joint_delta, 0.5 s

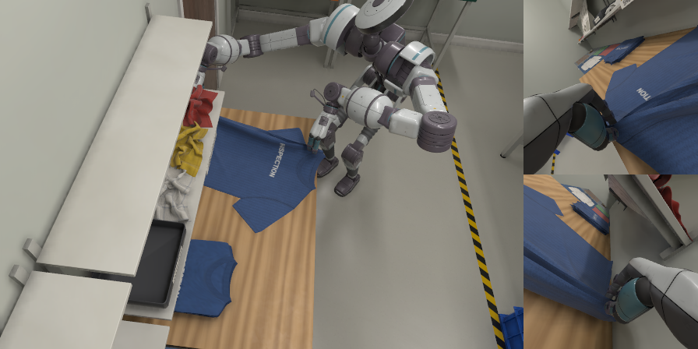R joints 74 52 -16 97 59 -74 -10, 834 -445 881, 19 -9 -98, 90 42 13, 0, tips 22 51 151, 31 70 154, 6 67 153. L joints 145 39 -111 139 57 -96 124, 591 97 880, 9 4 -100, -91 -39 -10, 2, tips 24 -48 152, 30 -71 154, 6 -70 153. Torso joints 292. Base. Camera 1596 662 2194, -45 -38 -81, -71 70 7

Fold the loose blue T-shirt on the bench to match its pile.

R474546560590518462613500t501518493i499485494m500494497 L567566518510513542383498t500481493i499515494m500505497 T498 B500500500
